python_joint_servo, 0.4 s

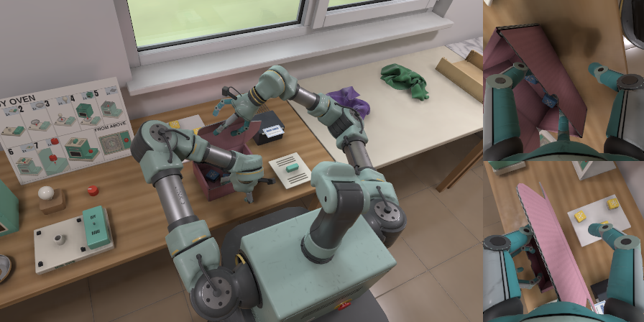R joints 85 27 -61 94 -117 92 -93, 565 -5 228, 21 61 -76, 69 -65 -33, 87, tips 0 -51 147, 44 26 147, -44 26 147. L joints 109 8 -116 123 -133 77 -77, 426 -23 51, 36 -10 -93, -93 -7 -36, 87, tips 0 51 146, 45 -26 147, -45 -25 147. Torso joints 276. Base. Camera -146 282 975, 56 -29 -77, -40 -92 6
right.servo_j([1.482, 0.474, -1.059, 1.638, -2.035, 1.607, -1.620])
right.gripper.move(0.087)
right.move_thumb(0.000, -0.051, 0.147)
right.move_index(0.044, 0.026, 0.147)
right.move_middle(-0.044, 0.026, 0.147)
left.servo_j([1.896, 0.142, -2.022, 2.153, -2.313, 1.336, -1.348])
left.gripper.move(0.087)
left.move_thumb(0.000, 0.051, 0.146)
left.move_index(0.045, -0.026, 0.147)
left.move_middle(-0.045, -0.025, 0.147)
torso.move(0.276)
base.move(0.000, 0.000, 0.000)

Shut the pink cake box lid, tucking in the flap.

right.servo_j([1.490, 0.495, -1.019, 1.611, -1.977, 1.631, -1.620])
right.gripper.move(0.088)
right.move_thumb(0.000, -0.052, 0.147)
right.move_index(0.045, 0.026, 0.146)
right.move_middle(-0.045, 0.026, 0.147)
left.servo_j([1.895, 0.141, -2.022, 2.154, -2.315, 1.336, -1.346])
left.move_index(0.045, -0.026, 0.146)
left.move_middle(-0.044, -0.024, 0.147)
